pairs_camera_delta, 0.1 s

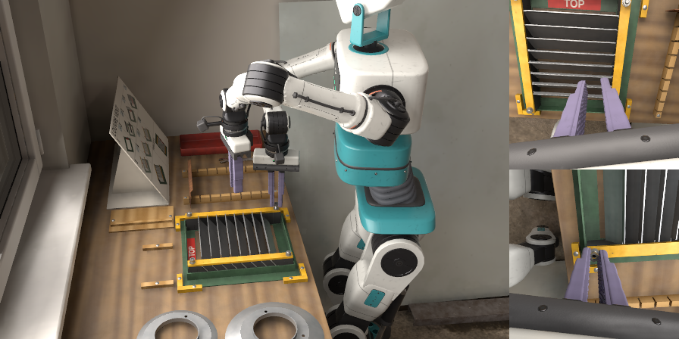R 63 93 1882, 1 85 52, -100 -4 8, 12. L -50 43 1770, 1 86 52, -31 -49 81, 22. Base. Camera 1135, -1 -85 -52

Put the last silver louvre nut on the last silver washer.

R: position x=+0 y=+4 z=+3 rotation rx=-0.1 ry=+0.0 rz=+0.0 grip=-12 | L: position x=+0 y=+0 z=+0 | base forward=+0 left=+0 turn_left=+0.0
